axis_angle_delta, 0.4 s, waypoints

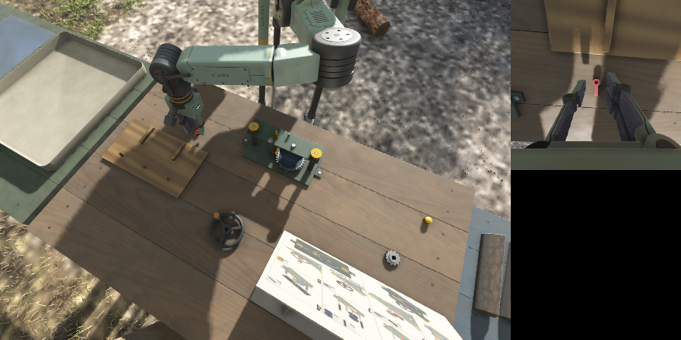R 627 -213 857, 0 0 -100, -12 -99 0, 34. Base. Camera 989 116 1496, -39 -14 -91, -29 96 -2

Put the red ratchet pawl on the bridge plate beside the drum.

position: 0.0 0.0 -1.6; rotation: 0.02 0.07 -1.00 0.4
base: 0.0 0.0 0.0
